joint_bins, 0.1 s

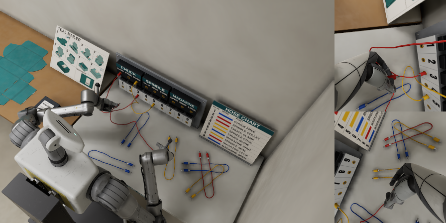R joints 4 29 -19 138 22 -98 141, 513 -220 131, 48 69 -55, 18 -68 -71, 11, tips 16 31 122, 18 70 123, 7 47 80, -11 43 71. L joints 20 41 -37 122 35 -75 168, 604 161 103, 52 -75 -40, -6 -50 86, 0, tips 18 -39 121, 19 -62 123, 7 -49 68, -11 -47 60. Torso joints 774. Base. Camera -204 -547 1715, 49 23 -84, 52 -85 8

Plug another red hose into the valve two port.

128 128 128 128 128 128 128 27 128 128 128 128 128 128 128 128 128 128 128 128 130 117 136 115 126 127 118 0 128 128 128 128 128 128 128 128 128 128 128 128 128 128 128 128
